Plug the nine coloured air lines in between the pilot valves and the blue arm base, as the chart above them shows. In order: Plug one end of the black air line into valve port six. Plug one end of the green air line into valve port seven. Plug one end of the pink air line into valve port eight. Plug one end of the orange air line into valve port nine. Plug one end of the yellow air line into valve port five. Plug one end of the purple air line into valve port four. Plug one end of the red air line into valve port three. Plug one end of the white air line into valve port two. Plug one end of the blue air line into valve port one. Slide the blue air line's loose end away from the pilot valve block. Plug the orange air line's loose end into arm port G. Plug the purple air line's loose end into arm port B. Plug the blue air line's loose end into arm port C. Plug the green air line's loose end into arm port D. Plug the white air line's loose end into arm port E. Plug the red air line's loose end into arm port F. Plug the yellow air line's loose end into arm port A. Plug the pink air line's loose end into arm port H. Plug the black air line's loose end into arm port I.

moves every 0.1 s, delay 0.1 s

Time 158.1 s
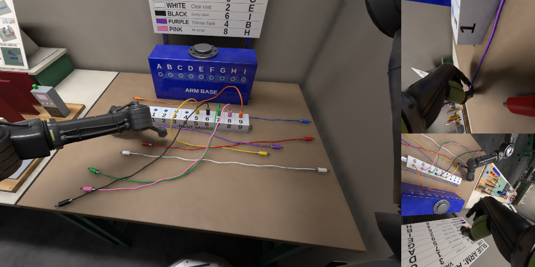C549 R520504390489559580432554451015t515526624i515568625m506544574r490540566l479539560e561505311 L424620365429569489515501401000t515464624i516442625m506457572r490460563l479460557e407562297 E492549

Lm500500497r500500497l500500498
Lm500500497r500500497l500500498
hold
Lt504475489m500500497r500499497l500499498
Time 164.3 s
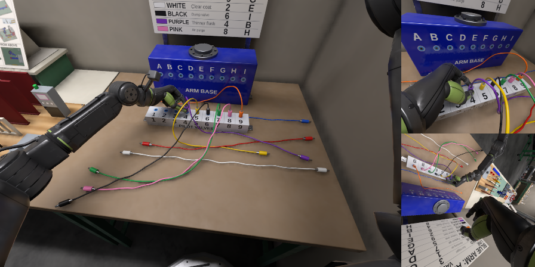C549 R520503390489559580432554451015t515526624i515568625m506544574r490540566l479539560e560505312 L488606381569572493489502401000t515464623i517442625m507455563r490457556l478458551e411579295 E492549

L501513496
L502509494t502476490
L501510493
L500511493
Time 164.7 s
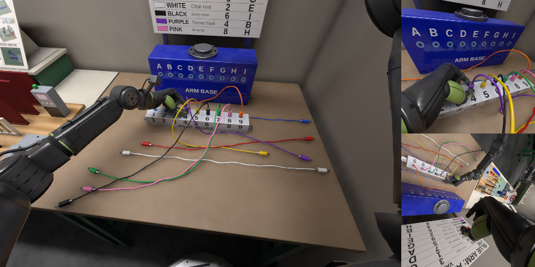C549 R520504390489559580432554451015t515526624i515568625m506544574r490540566l479539560e560505311 L488609380570571494489503401000t517463623i517441626m506455563r490457556l478458551e412580294 E492549

L499512494498501502500
hold
L500512496
L501511497
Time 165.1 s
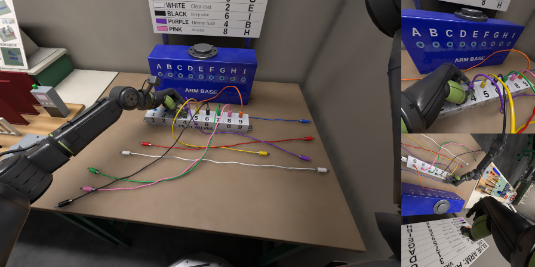C549 R520503390489559580431554451015t515526624i515568625m506544574r490540566l479539560e560505312 L488609380570571494489503401000t517463623i517441626m506455563r490457556l478458551e411580294 E492549

L501501499
L500491501
L500489501
L500490500t503475489
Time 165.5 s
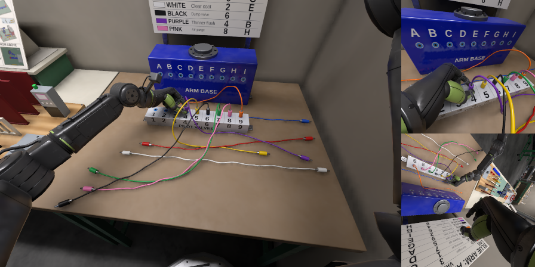C549 R520504390489559580431553450015t515526624i515568625m506544574r490540566l479539560e560504311 L488608380568573492488500401001t516464624i516442626m507455563r490457556l478458551e412579294 E492549

hold
hold
hold
Lt502482493i503519492
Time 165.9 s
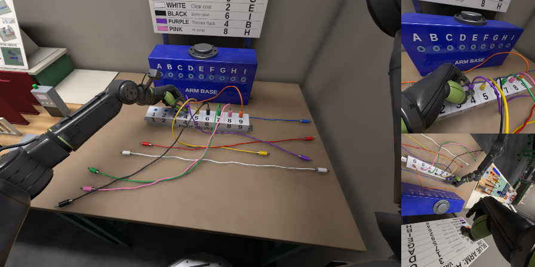C549 R520503390489559580432554451015t515526624i515568625m506544574r490540566l479539560e561504311 L488606381569572493488501401001t516464624i516442626m507455563r490457556l478458551e412578295 E492549

Lt501489496i501513495
hold
hold
Li502513496
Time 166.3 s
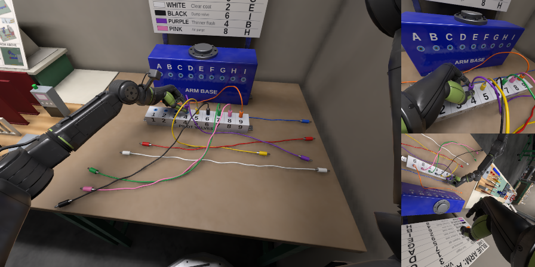C549 R520504390489559580432554450015t515526624i515568625m506544574r490540566l479539560e560504311 L488606381569572492488501401002t516465624i516442626m507455563r490457556l478458551e412578295 E492549

L500497498
L499493499
L498488500
L498486499
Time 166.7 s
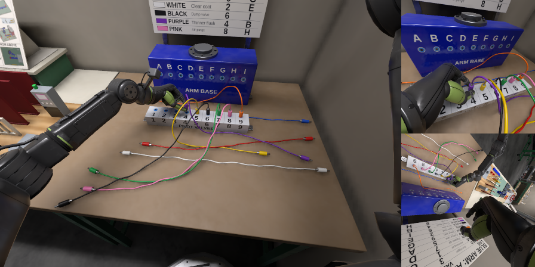C549 R520503390489559580431554451015t515526624i515568625m506544574r490540566l479539560e561504311 L488604381568572492488501401002t516465624i516442626m507455563r490457556l478458551e412578295 E492549

L497486499
L493490499
L487493498
L478493497
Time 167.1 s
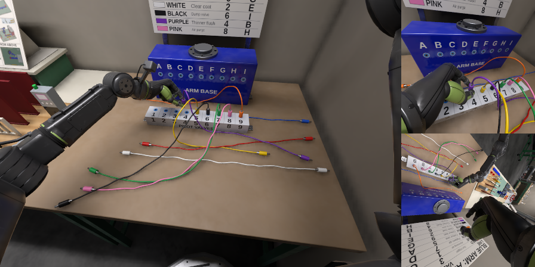C549 R520503390489559580432554451015t515526624i515568625m506544574r490540566l479539560e560504311 L485600381568573492488501401002t516465624i516442626m507455563r490457556l478458551e410576295 E492549

L470492496
L469493490500500503500
L473494482500500508500
L479496472501499513500e474486485
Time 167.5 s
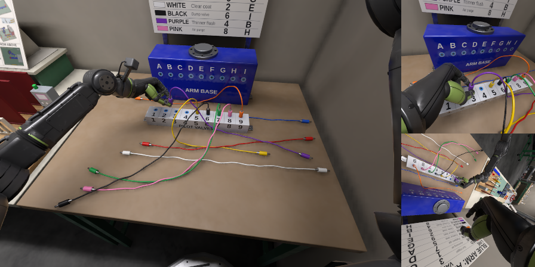C549 R520503390489559580432554451015t515526624i515568625m506544574r490540566l479539560e561504311 L474597378566575493489500401002t516465624i516442626m507455563r490457556l478458551e404575291 E492549

L484499467501499517500t502485495i503516494e475483485
L486501470501499519500t502482494i503519493
L487503477501499520500t502479492i504521491
L487504484501500520500t503477491i505524489
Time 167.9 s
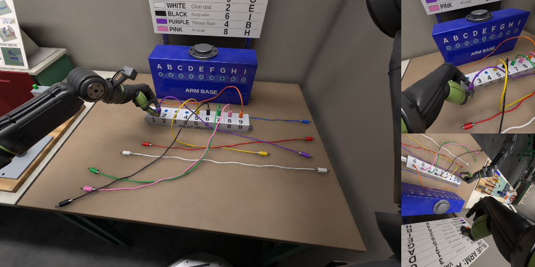C549 R520504390489559580432554451015t515526624i515568625m506544574r490540566l479539560e561505312 L465598366545589495491500400001t516465624i516442626m507455563r490457556l478458551e394569285 E492549

L486504488501500520500t503475489i505526487
L486505490501499520500t503473488i503527486
L486504490501499520500t503476490i505524489
L486505490501499520500t502478491i504522490
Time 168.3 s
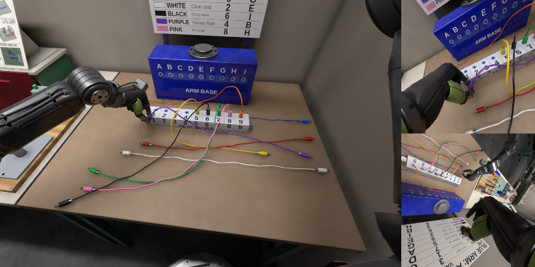C549 R520504390489559580432554451015t515526624i515568625m506544574r490540566l479539560e561505311 L458602361518598497492499400001t516464624i516442626m507455563r490457556l478458551e392564285 E492549

L486505489501499520500t502481493i503519492
L487505489501499520500t502483494i503517494
L486505490501499520500t501487495i502514495e504491506
L486506490501499520500t502484494i503517493
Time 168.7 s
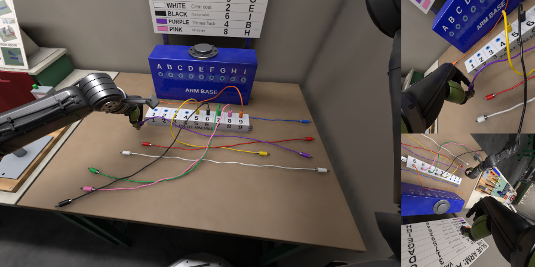C549 R520504390489559580432554451015t515526624i515568625m506544574r490540566l479539560e561505311 L451604357488599499494498400001t516464624i516442626m507455563r490457556l478458551e393561286 E492549

L486506490501500520500t502481493i504520492
L486506490501499520500t501488496i502513495
L486506491501499520500
L488506497501499520500
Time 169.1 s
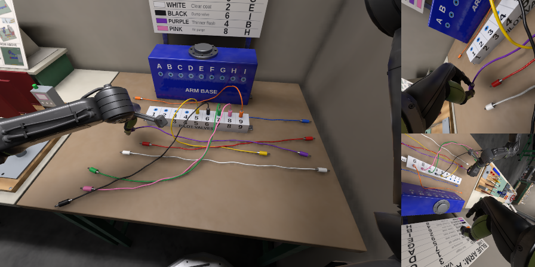C549 R520503390489559580432554451015t515526624i515568625m506544574r490540566l479539560e560504311 L443607353460592500496499400001t517465624i517442626m507455563r490457556l478458551e395559289 E492549

L490506505501499519500
L493506514501499519500
L496507520502499518500
L498509518501500513500
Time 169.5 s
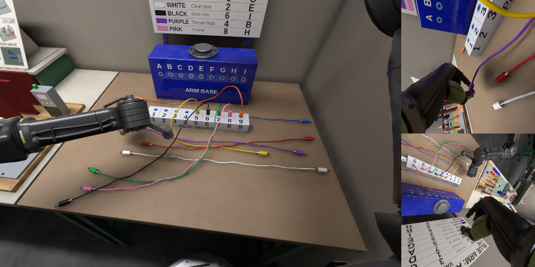C549 R520503390489559580432554451015t515526624i515568625m506544574r490540566l479539560e560504311 L438609357436577501498499400001t517465624i516441626m507455563r490457556l478458551e401559294 E492549

L499511511501500508500t501485495i503516494e515502509
L499512504t501487496i503514495
L500512501t500488496i502513496
L500511499
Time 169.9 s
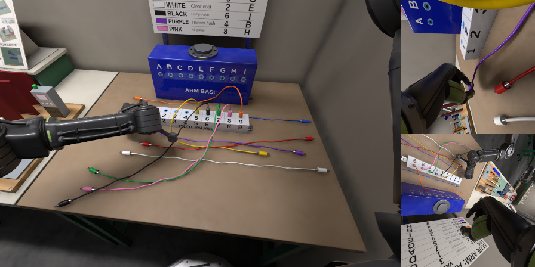C549 R520504390489559580432554451015t515526624i515568625m506544574r490540566l479539560e560505311 L437614362428570501498500400002t517465624i517441626m507455563r490457556l478458551e407560298 E492549

L500507499
L500503499
hold
hold
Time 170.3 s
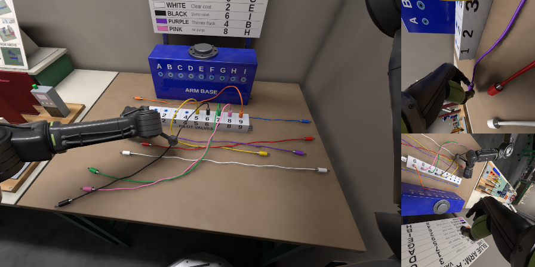C549 R520504390489559580432554451015t515526624i515568625m506544574r490540566l479539560e561505311 L437617362429570502498500400002t516465624i516441626m507455563r490457556l478458551e408562298 E492549

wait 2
L500500499t502484494i503517493
L500501499500500501500i503518493
L500501499t501483494
L500501499t501483494
hold
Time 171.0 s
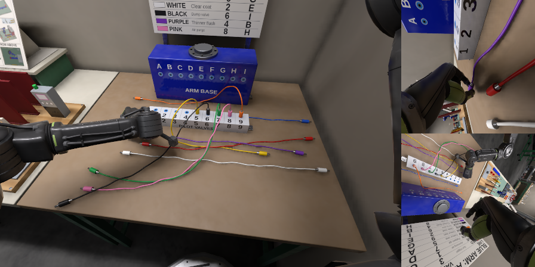C549 R520504390489559580432554451015t515526624i515568625m506544574r490540566l479539560e561505311 L437618362428569502498500400001t516465624i516442626m507455563r490457556l478458551e408563298 E492549

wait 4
Lt501487495i502513495
Lt500496499i501505499
Lt500501500i500499500
Lt500503500i500497500
